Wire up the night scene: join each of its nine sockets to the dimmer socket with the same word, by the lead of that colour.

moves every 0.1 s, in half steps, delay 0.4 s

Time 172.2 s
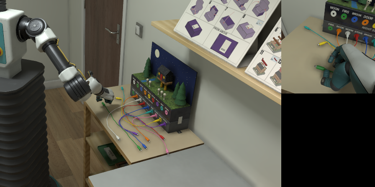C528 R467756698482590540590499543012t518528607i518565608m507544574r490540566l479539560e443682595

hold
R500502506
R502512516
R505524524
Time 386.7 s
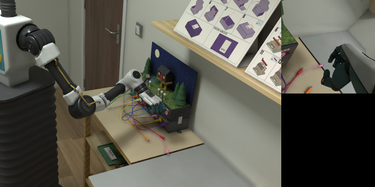C528 R538729621520597485580475446011t517528606i518565608m506544574r490540566l478539559e450702588

R482550505463440516500
R482552505462440517500
R482552505463440516500
R482548503469448514500
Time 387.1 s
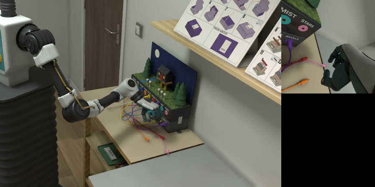C528 R535740621519593468596476487011t517528606i518565608m506544574r490540566l478539559e444705584

R482542503475456512500
R486534503481470507500
R490524502487480505500
R494512502
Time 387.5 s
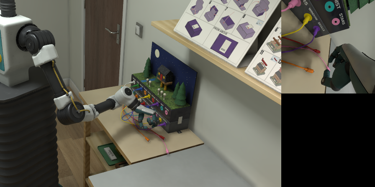C528 R532750621524586454595490531011t517528606i518565608m506544574r490540566l478539559e439707581

R496502501498496501500
hold
hold
R501510497500498500500
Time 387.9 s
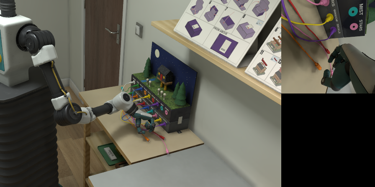C528 R530757621529581449587500550011t517528606i518565608m506544574r490540566l478539559e436708580

R505526496
R504536494
R504534499
R502526499
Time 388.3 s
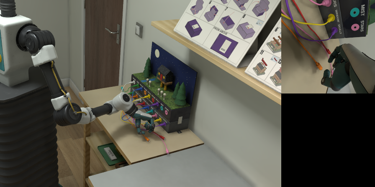C528 R530757621530581449586500550011t517528606i518565608m506544574r490540566l478539559e435708580

R501518502
R498508501500498500500
hold
hold
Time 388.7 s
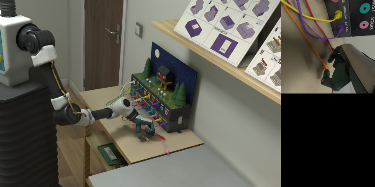C528 R531764620530581449586500551011t517528606i518565608m506544574r490540566l478539559e435709582

Rt500505500i500495500
hold
hold
Ri500495500
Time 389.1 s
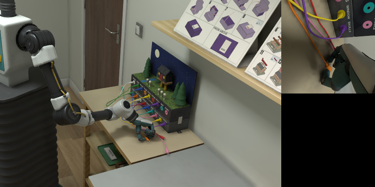C528 R531766620530581450586500552011t517528606i518565608m506544574r490540566l478539559e434710583

Rt500501500
Rt500502500i500495500
Rt500503500i500495500
Rt500499500i500500501
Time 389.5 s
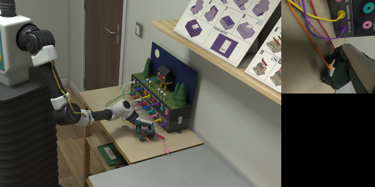C528 R531766620530581450586500552005t517533606i518561607m506544574r490540566l478539559e434710583

Rt500501499i500498499m500500499r500500499
R497500499t501504497i501496497m500500497r500500497l501500498
Rt501506497i501495497
Rm500500497r500500497l501501497
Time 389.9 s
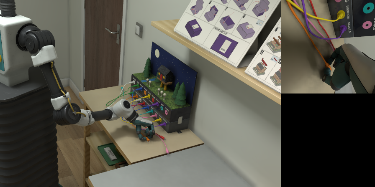C528 R531766620530581450586500552001t517534607i518558608m506544574r490540566l478539559e434710583

Ri501494498m500500497r500500497
Rm500500497l500500498
Rm500500497r500500497l500500498
Rm500500497l500500498
R496488500m500500497r500500497l500501498
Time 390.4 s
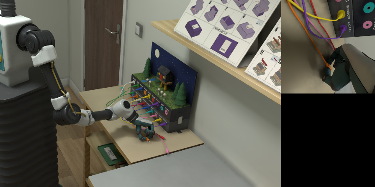C528 R531766620530581450586500552001t517534606i519558607m506544571r490540563l479540557e434710583

R490468502
R480436503i501496498m500500497r499501498l500501498
R464406507t500503499i500498499m500501498
R437404509500496500500t500502499m500501500r499502500
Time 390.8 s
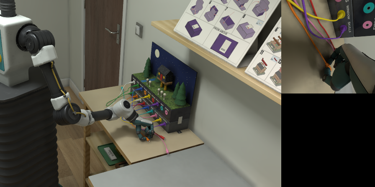C528 R531766620530581450586500552001t517534606i519557607m506544567r491540560l479540554e434710583

R407426514500490500500t500503499m500500502l500500501
R385454523500478500500i501497498m500500501
R381468535498462501500t501504498i501496498r500500499l501500500
R391470555498448501500t501505498m500500499r500500499l500500499
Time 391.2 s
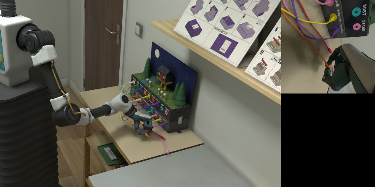C528 R527756621530581450586500552001t517534606i519557608m506544563r490541557l478541552e435707577

R408468578501438502500i501495497r500501498
R432464595501436502500t501506497m500500499l500500499
R453462606501434502500i501494497m500501499
R470462610500432500500
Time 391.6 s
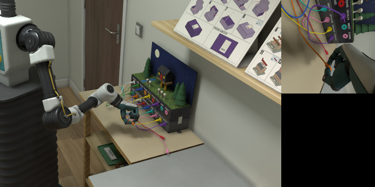C528 R508745625537581455577500564001t517534606i519557608m506545565r490542558l478542553e425706567

R482464614500432500500
R497468615501432502500
R518474618503432501500
R541482613501434502500
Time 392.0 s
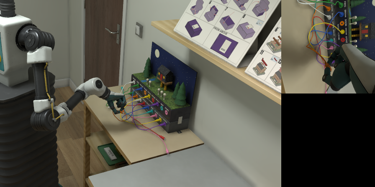C528 R494738643552581474544501590001t518535606i519557608m506545563r490543556l478542551e414710570

R563488608503436501500
R578494603503442501500
R587502597503450501500
R580514585502464499500
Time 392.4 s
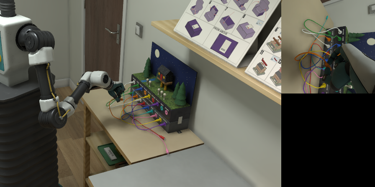C528 R493732665558581499500501600002t518534606i519557608m506545563r490543556l478542551e422713581

R566528567502480499500
R547536544
R531532525
R517520511
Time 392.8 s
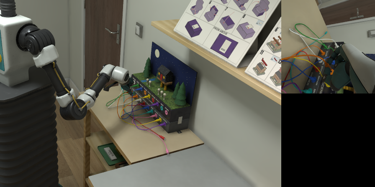C528 R507732686554582521462501593002t518534606i519557608m506545563r490543556l478542551e442709597

Rt500505498
Rt500503499i500496499
Ri500497499m500499501r500499501l501500501
Rm500499502r500499502l501499502
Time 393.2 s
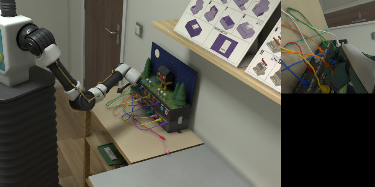C528 R518739696551582526454500589002t518534606i519557608m506545563r490543556l478542551e447707611

Rm500499503r500499502
R499498503499498503500t501505498i501495497r500500502l500499502
R504496505497496508500t501509496i502492495m500500501r500500501
R507494508495494508500t501510495i502491494m500500499r500501499l500501499
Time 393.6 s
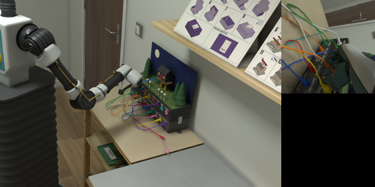C528 R519740696552581527454500589002t517534606i518557608m506545563r490543556l478542551e448707612

R509494507t501511495i502490495m500501498r500501498
R507496508m500501498r500501498l500501498
R509498507i501490494m500501498r500500498
R508496505
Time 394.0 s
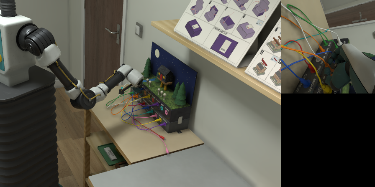C528 R520740696549583527453500588001t518534606i519557608m506544566r490542559l478540554e449706613

hold
R501496502t502513493i503488493
Rt501512493i502489493r500501499l500500499
Rt501511494i502490494
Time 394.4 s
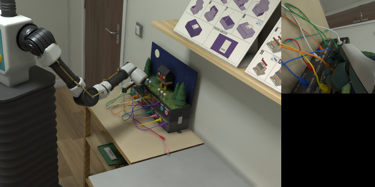C528 R522740698547584526451500587001t517535607i519557608m506545564r490543557l478542552e451704617

hold
Rl501500500
hold
hold
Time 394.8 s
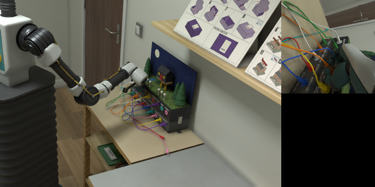C528 R523740698547584526451500587001t518535607i518557608m506545563r490543556l478542551e451703618

R500494500499498503500
R500492500499496503500
R502492499499496503500
R504496500t501514492i503487492
R505496502t501516491i503485491
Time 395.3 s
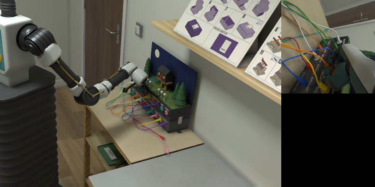C528 R523740698547584526451500587001t518535607i518557608m506545563r490543555l478542550e451703618

R505496502t501518489i504484489
Rt501520487i504482487
R504496500t501522486i505480485
Rt501523485i505479484
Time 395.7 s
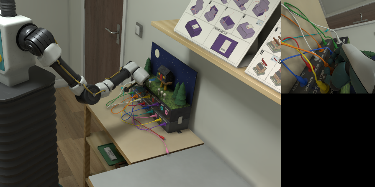C528 R523740698545585527450500586001t519535607i518557608m506545563r490543555l478542550e453702618

hold
hold
hold
hold
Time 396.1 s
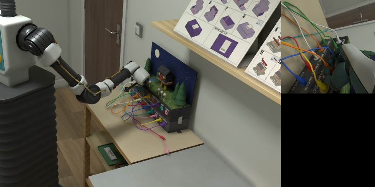C528 R524740699545585527449500586001t519535607i518557608m506545563r490543555l478542550e453702619

R503498501
R504498500
R505498502
R507498502
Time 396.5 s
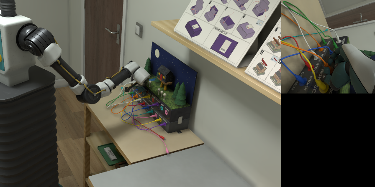C528 R524740699545585527449500586001t519535607i519557608m506545563r490543555l478542550e453702619

R508498503
hold
hold
hold
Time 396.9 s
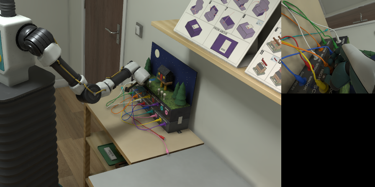C528 R524739699545585527449500586001t520535607i519557608m506545563r490543555l478542550e454701619

R500498500
R496498500t500518489i504483489
Rt500506497i501494497
R496496500t500499500i500501500
Rt500497500i500503500
Rt500494501i499505500
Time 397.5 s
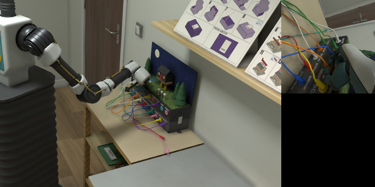C528 R524739699545585527449499586001t520535607i519557608m506545563r490543555l478542550e454701620

Rt499494499i499506499m500499505r500498505l500499503
R497498499500498500500t499498499m500498507
Rt499501499i500502500m500498508r500498509l501498506
R497494499500500500500m500500506l500499503
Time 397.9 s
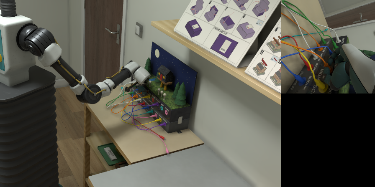C528 R524739699545585527450500586003t519534608i518558608m506545563r490543555l478542550e454702619

R490478495r500499506
R484460487500502500500t499500500m500500502r499500507l500500502
R484442459499512498500r500500502
R486438430499526498500t499498500i499502500m500500501r500500499
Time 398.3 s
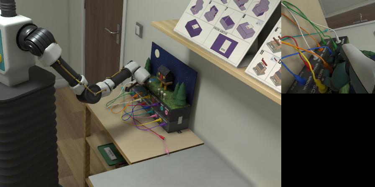C528 R524739699545585527449499586009t519530607i518564607m506543570r490541561l478540554e454701619

R490454414499540498500l501500502
R498472411499552498500i500501500
R504486415497560499500r500500499
R506488421499560498500
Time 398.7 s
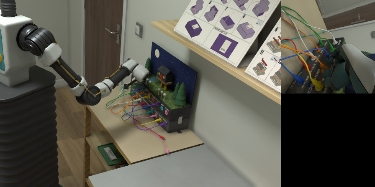C528 R522733696546585526452500588008t518530607i518564608m506543574r490540569l478539558e453702614

R505488429499552498500
R504490438499542498500
R503492452499530498500
R501496463499520498500
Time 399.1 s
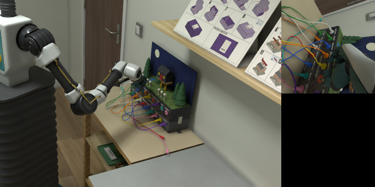C528 R522727678552585509482501598011t517529607i518566608m506544574r490540567l479539559e450704595

R501496480497510499500
R500496494498504501500
hold
hold
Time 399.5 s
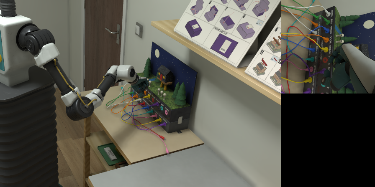C528 R523725664553584493512501599011t517529607i518565608m506544574r490540566l479539559e448702584

hold
B498494500
B495485500
B492476500
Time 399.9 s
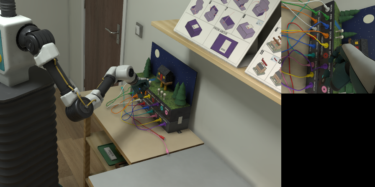C528 R523725662553584490517502599011t517529607i518565608m506544574r490540566l479539559e448702582

B490473500
B491474499
B493481499
hold
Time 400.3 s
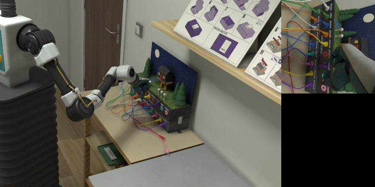C528 R525725659553584489517502599011t517529607i518565608m506544574r490540566l479539559e450702580

hold
hold
hold
hold
